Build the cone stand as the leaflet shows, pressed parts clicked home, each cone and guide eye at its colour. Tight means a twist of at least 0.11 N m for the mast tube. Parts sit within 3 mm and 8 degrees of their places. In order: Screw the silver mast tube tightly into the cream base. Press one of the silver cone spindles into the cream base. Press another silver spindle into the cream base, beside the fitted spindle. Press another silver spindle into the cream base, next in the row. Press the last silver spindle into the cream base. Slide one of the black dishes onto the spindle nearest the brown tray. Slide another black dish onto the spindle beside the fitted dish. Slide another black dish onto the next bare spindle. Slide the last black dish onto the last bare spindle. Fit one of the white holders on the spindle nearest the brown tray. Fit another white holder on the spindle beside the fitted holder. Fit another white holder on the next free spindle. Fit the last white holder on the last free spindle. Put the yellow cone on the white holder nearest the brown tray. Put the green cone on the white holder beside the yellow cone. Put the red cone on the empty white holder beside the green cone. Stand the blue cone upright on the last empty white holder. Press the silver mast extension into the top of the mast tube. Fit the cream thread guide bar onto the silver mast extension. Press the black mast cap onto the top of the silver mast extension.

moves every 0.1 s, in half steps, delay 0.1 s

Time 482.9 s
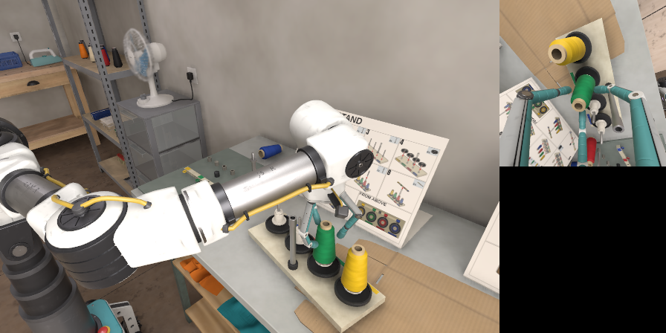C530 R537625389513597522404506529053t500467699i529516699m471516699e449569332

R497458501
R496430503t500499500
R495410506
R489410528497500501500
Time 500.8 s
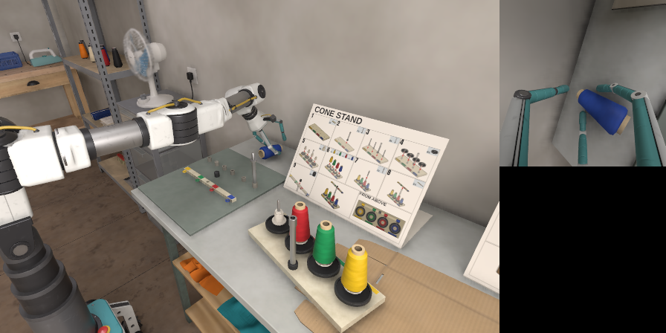C530 R522650550550581530426558465064t500461699i534519700m466519700e450578447

R493488501521540499500
R493490501521542499500
R493490501521540499500
R494488499521540501500
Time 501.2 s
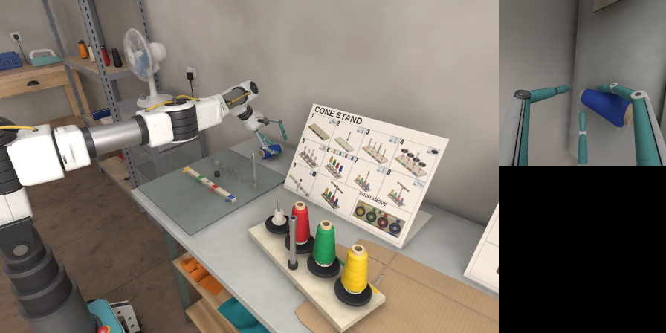C530 R522648551558577527422562491064t500461699i534519700m466519700e450576448

R494488499523540502500
R496488500522540504500
R496488500522540504500
R496486500524540505500
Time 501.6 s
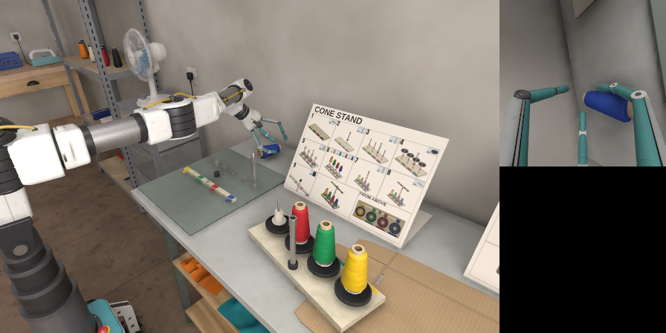C530 R522647550563575522422559521064t500461699i534519700m466519700e447575451

R496486500526540506500
R496488500525538508500
R496488500524536509500
R496488498526536510500
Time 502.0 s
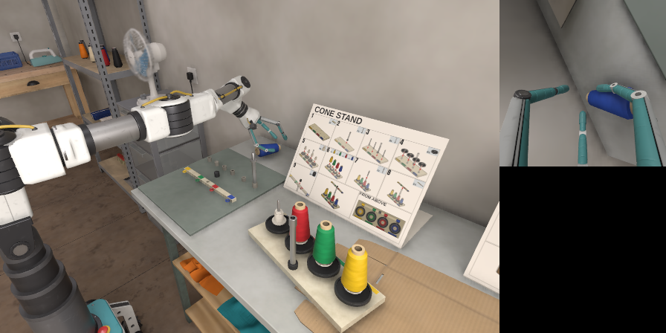C530 R522645550565574519427552544064t500461699i534519700m466519700e445575453

R496488500527536513500
R496486498527536513500
R498486499527534513500
R499486497527534513500
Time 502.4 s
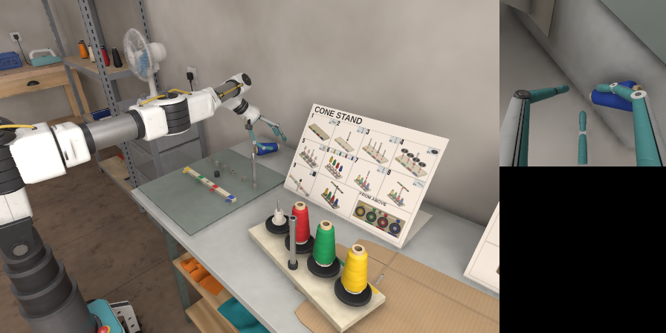C530 R522644550563576517436539566064t500461699i534519700m466519700e443574456

R498486499528532516500
R496486498529532518500
R496488498529532518500
R498488495529530518500
